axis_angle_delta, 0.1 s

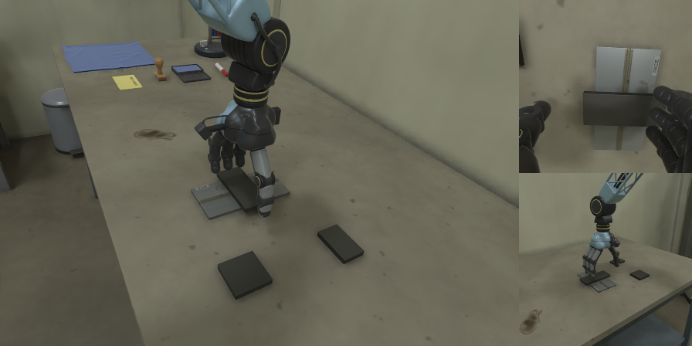R 843 47 896, 0 2 -100, 0 100 2, 131, tips 0 -85 176, 30 70 178, 0 70 178, -30 70 178. Camera 559 -428 1315, 46 67 -58, 86 -51 9

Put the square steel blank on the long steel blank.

position: -2.3 -4.7 -0.3; rotation: 0.29 0.78 0.55 0.5; gripper: 12.3; thumb: 0.0 -0.1 0.0; index: 0.0 -1.2 0.0; middle: 0.0 -1.2 0.0; ring: 0.0 -1.1 0.0
